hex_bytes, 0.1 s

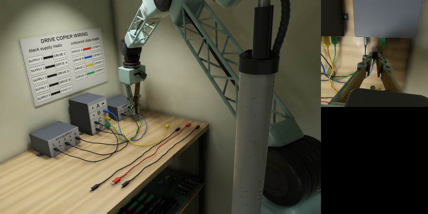R -170 546 1355, -4 100 3, 67 0 75, 16. Base. Camera 613, -2 37 93, 100 5 0

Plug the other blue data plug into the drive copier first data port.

8667F781B8008037AAFFC800800800
